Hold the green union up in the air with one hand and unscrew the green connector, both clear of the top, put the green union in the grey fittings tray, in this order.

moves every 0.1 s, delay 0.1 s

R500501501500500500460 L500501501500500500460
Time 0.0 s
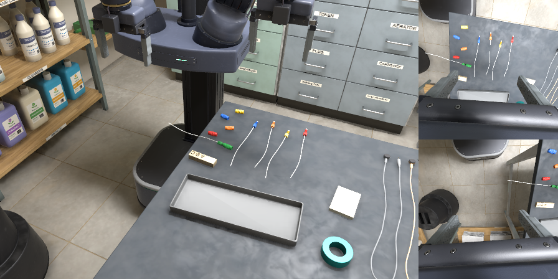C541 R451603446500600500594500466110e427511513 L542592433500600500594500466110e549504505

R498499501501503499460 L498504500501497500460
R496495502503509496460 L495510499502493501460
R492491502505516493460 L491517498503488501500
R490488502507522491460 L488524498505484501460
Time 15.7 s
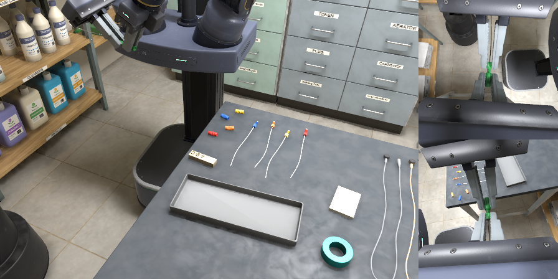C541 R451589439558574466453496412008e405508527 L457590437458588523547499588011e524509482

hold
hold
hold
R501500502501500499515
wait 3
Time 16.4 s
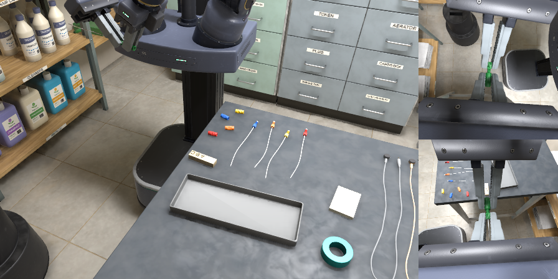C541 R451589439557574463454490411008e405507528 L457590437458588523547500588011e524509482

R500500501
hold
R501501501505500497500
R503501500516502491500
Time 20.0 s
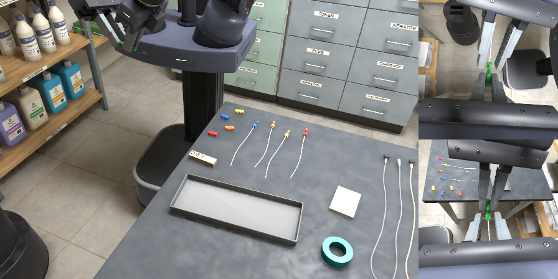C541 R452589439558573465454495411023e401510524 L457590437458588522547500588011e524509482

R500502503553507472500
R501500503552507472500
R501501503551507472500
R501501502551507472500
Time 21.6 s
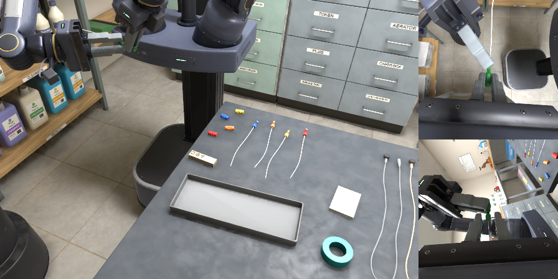C541 R453589439598500520495597522019e391543492 L457590437458588522547500588011e524509482

hold
hold
R501500501499500501500
R501500501491498505500
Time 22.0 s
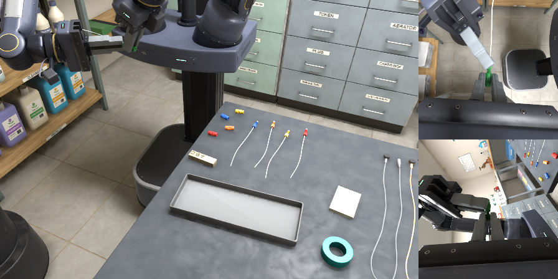C541 R453589439598500520495597522007e392543492 L457590437458588522547500588011e524509482

R501501501481497510500
R501501501471495516500
R500501502464494520500
R500501502459493522500
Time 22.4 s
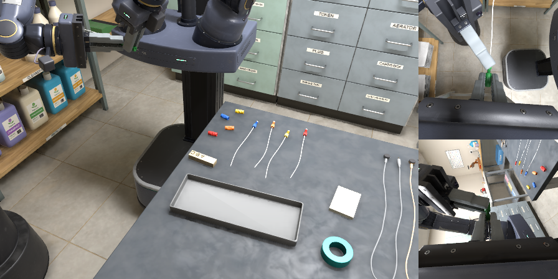C541 R453589439595524521478597490007e395534496 L457590437458588522547500589011e524509482

R500501501458492523500
R500501501457492524500
R500501501457492524500
R500501501456492524500
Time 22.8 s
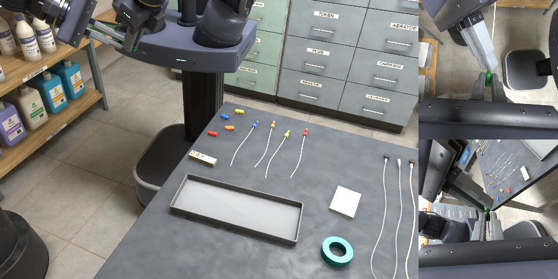C541 R453589439578562502454560434007e401518511 L457590437457588523547499588011e524509482

R500501501456492524500
R500501501456492524500
R500500501456492524500
R500500501457492523500
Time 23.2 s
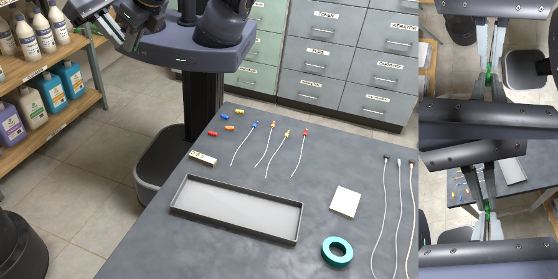C541 R452589439555575463455489412007e402507529 L457590437458588523547499588011e524509482

R501501501457492523500
R500502500457492524500
R499501500457493524500e470517488
R499500500457492524500
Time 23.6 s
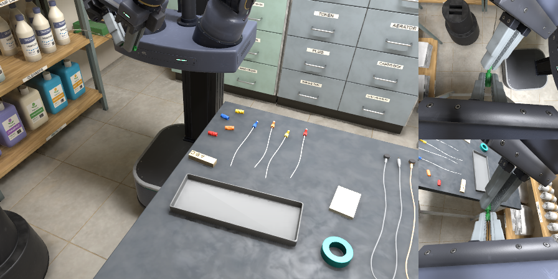C541 R452589439538554425479426436008e393510532 L457590437458588523547499588011e524509482

R501500501456492524500
R502500500456492524500
R502500501457492524500
R501499501457492524500
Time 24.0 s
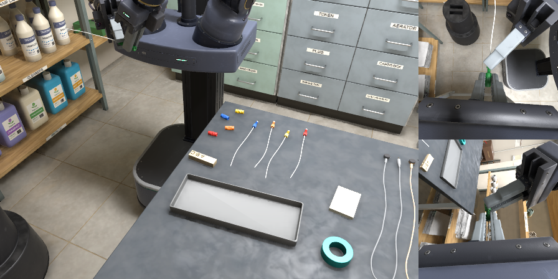C541 R452589438537510408514401494008e388523513 L457590437458588522547500588011e524509482

R501499501456492524500
R501500501456492524500
R502500502455493524500e503535469
R502500502455493524500
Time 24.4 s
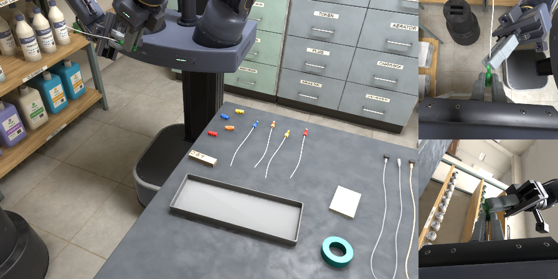C541 R452588439551468420542428556008e386541496 L457590437458588522547500588011e524509482

R502500502457493524500
R501500502456492525500
R501501502456492525500
R502501502456492524500e502509494
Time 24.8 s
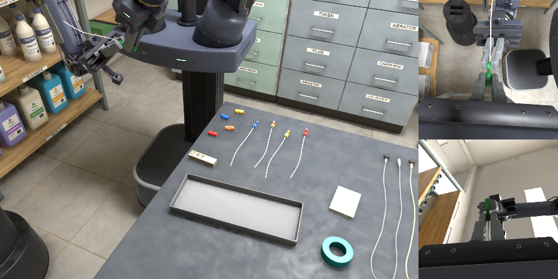C541 R452588439573448457547494588008e389548490 L457590437458588522547500588011e524509482

R502501502456493524500
R501501502456493524500
R501501502457493524500
R501501502457493524500
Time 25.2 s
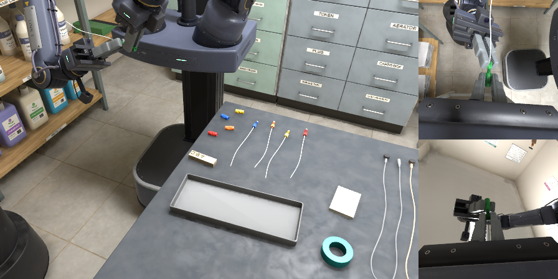C541 R453588439592462497528562573008e392548488 L457590437458588522547500588011e524509482

R501501502456493524500
R501501501456493524500
R501502501456493524500
R501502501456493524500
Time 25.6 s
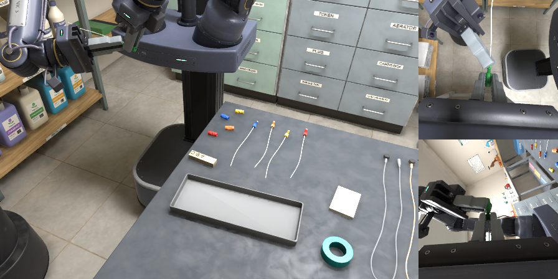C541 R453589440598502520494598520008e399539491 L457590437458588523547500588011e524509482

R501502501456492524500
R500501501456492524500
R500501501456493524500
R500501501456493524500
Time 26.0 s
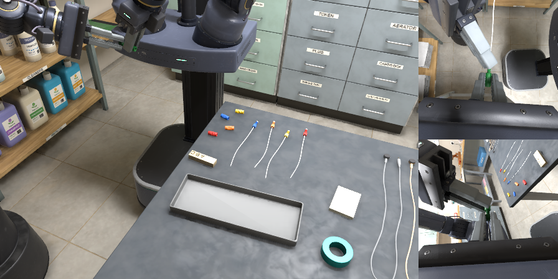C541 R452589440587547514463582456008e405522502 L457590437458588523547499588011e524509482

R499501501457493523500
R498501501458493522500
R498500502461493521500
R499500502467494518500
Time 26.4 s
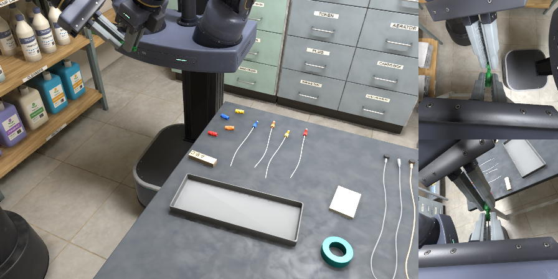C541 R452589439567573483451525416008e408509520 L457590437458588523547499588011e524509482

R499500502475496514500
R499500502486498507500
hold
hold
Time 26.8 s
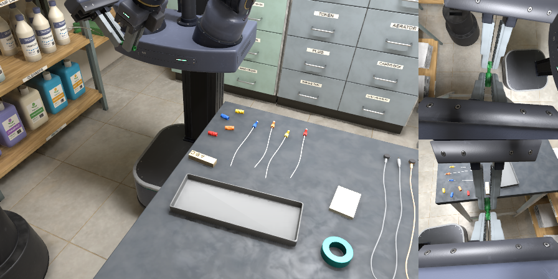C541 R452589439556575463455490411008e408506528 L457590437458588523547500588011e524509482

hold
R500500502501500500515
hold
hold
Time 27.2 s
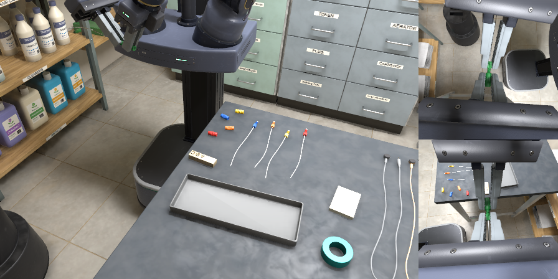C541 R451589439555575464455490411010e408506528 L457590437457588523547500588011e524509482

R500501502
R500501501502501498500
R502501501511503493500
R503500500522504487500
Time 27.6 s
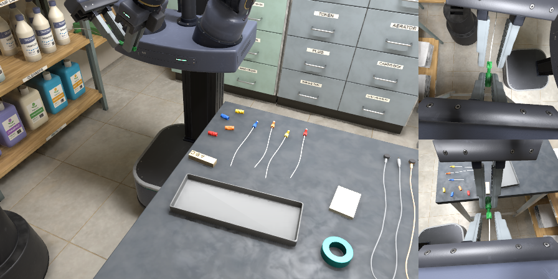C541 R452589440558575468454498411023e408507526 L457590437458588522547500588011e524509482

R502501500534506482500
R501501500543507477500
R501501501548508474500
R501500501551509472500
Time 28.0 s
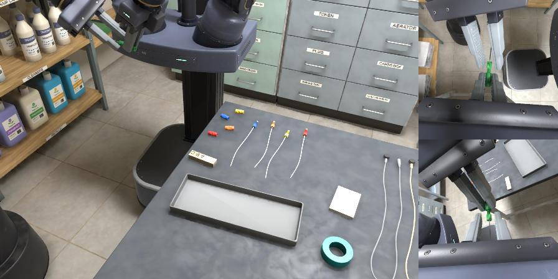C541 R452589439578563502454559433023e408517508 L457590437458588522547500588011e524509482

R501500502551509471500
R500500501552509471500
R500500501552509471500
R501499501551509471500
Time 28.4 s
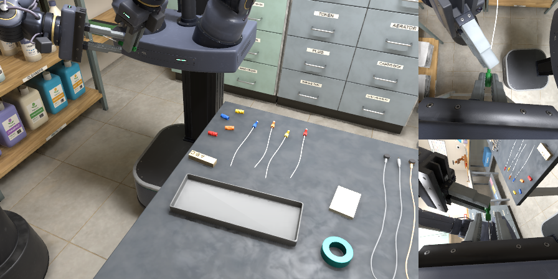C541 R452589440596517522483598501023e401536492 L457590437458588522547500588011e524509482

R501499501552509471500
R500500501551509472500e474531495
R500501501552509471500
R499500500552509471500
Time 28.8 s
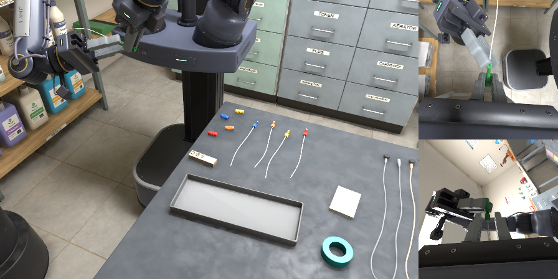C541 R452588440594466501524570568023e391549489 L457590437458588522547500588011e524509482

R501500500552509472500
R500500500551509472500
R500500501550508473500
R500501500551508472500
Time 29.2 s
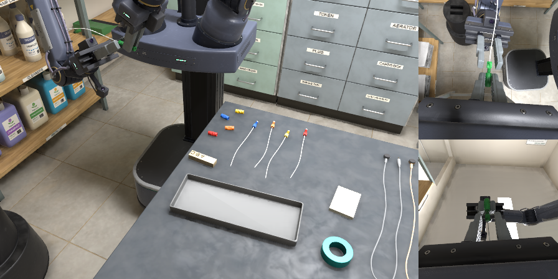C541 R452588439573448455548491587023e385550492 L457590437458588522547500588011e524509482

R500501500552509472500
R500501501551509473500
R500501501551508473500
R500502501551508473500
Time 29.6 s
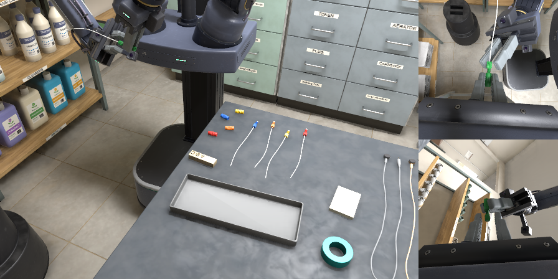C541 R452588439547475416537419545023e382539501 L457590437458588522547500588011e524509482

R499502501551509473500
R500502501552509473500e516442556
R500503501549509474500
R499501501548509474500
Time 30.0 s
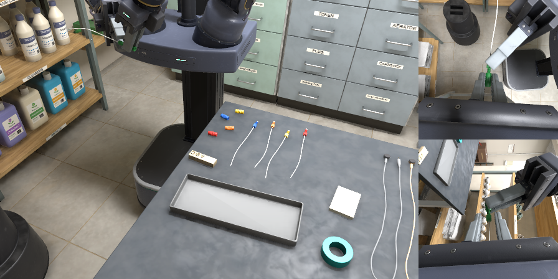C541 R452589439536526410502404473023e387517522 L457590437458588522547500588011e524508482

R500502502544508476500
R501501503540506479500
R503500502539505479500e535480512
R502499502540506477500e527490497
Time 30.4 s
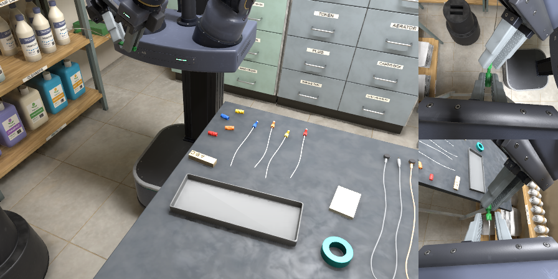C541 R452589439543562434470440425023e397507534 L457590437458588522547500588011e524509482

R500502502545507476500
R499503502548508475500
R500502502550508474500
R501502503552508472500
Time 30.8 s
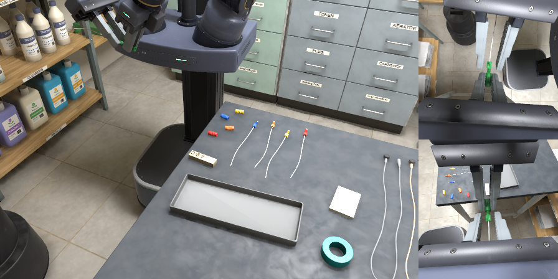C541 R452589439563574476451513414023e402510522 L457590437458588522547500588011e524509482

R501502503552508472500e489538446
R501501502553508471500
R501501502552508471500
R501501502550508472500
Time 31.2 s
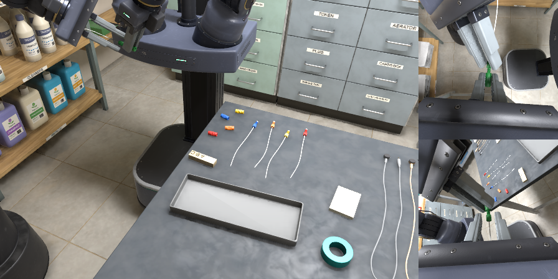C541 R452589439587546515463583458023e398527501 L457590437458588522547500588011e524509482

R501501502548508473500
R501500501540507477500
R502500501531505482500
R501500501518503490500
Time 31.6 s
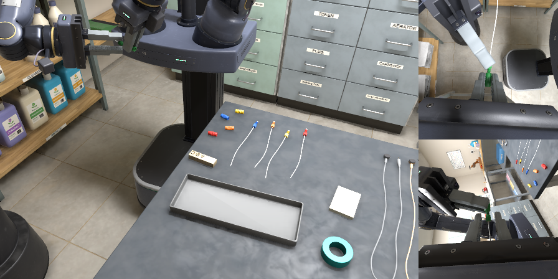C541 R453588439598505521492598517023e393542492 L457590437458588522547500588011e524509482

R501501501507501496500
hold
hold
R500500501499501501500
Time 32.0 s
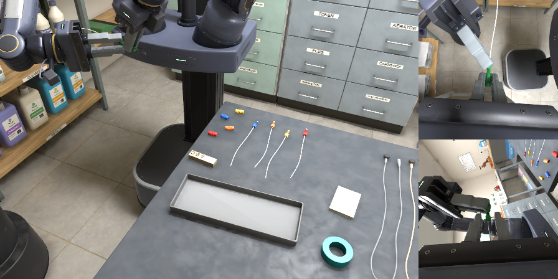C541 R453589439598500520495597523023e392544491 L457590437458588522547500588011e524509482

R500500501499501502477
hold
hold
hold
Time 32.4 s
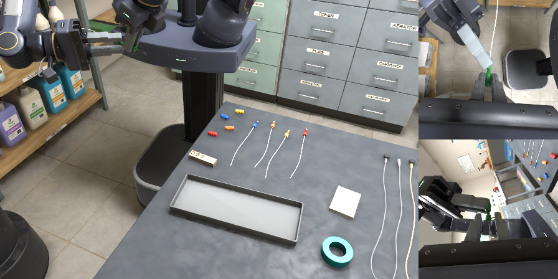C541 R453588439598502519494597522023e392543492 L457590437458588522547500588011e524509482

hold
hold
R501501501499499501500
R501501500491498505500
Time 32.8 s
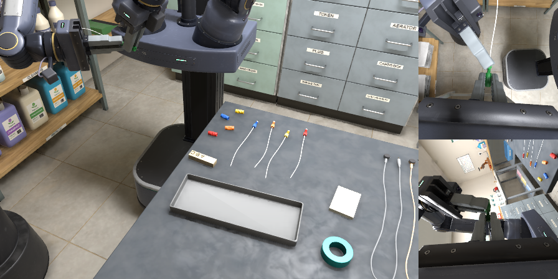C541 R453589439598502520493597522008e392543492 L457590437458588522547500588011e524509482

R500501501482497510500
R500500501471495516500
R500501501463493520500
R501501501458492522500
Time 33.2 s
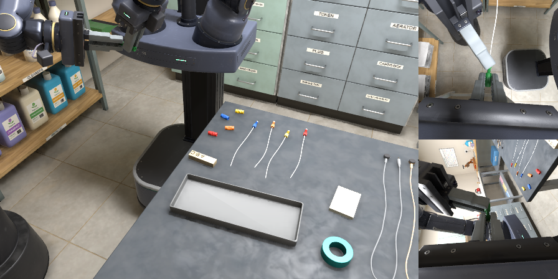C541 R453589439593530520473595483008e396534496 L457590437458588522546500589011e524509482

R500501501457492523500
R500501501457492524500
R500500501456492524500
R500500501456491524500
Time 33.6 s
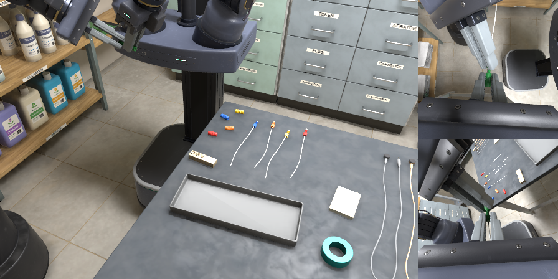C541 R453589439575566498452552430008e401517511 L457590437458588523547500588011e524509482

R500500501456491524500
R500501501456491524500
R500500501457491523500
R501500501456491524500
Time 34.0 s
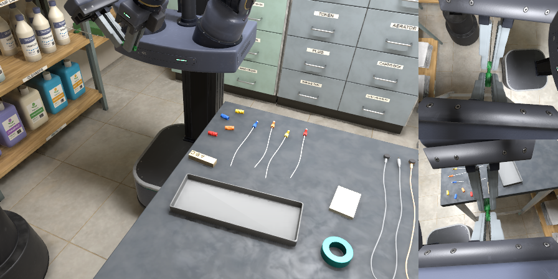C541 R452589439552574458456481412008e403507529 L457590437458588523547499588011e524509482

R501500500457492523500
R500502500457491524500
R499502500457491525500e471515489
R499501500457491525500
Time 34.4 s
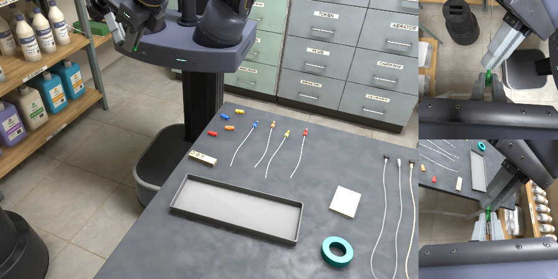C541 R452589439536550421484420442008e394510532 L457590437458588523547499588011e524509482

R502500500457491524500
R502500500456491524500
R501500501457492524500
R501500501457492524500
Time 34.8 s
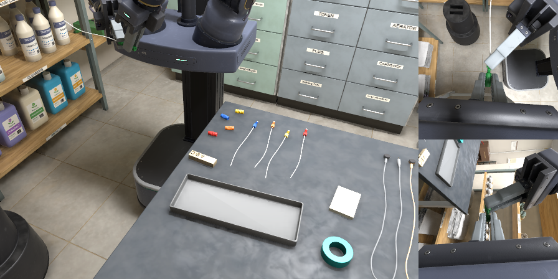C541 R452588439538505407519402502008e389522513 L457590437458588522547500588011e524509482

R501501501456492525500
R501501500456492524500
R501501500457492524500e503535470
R501501501457492525500
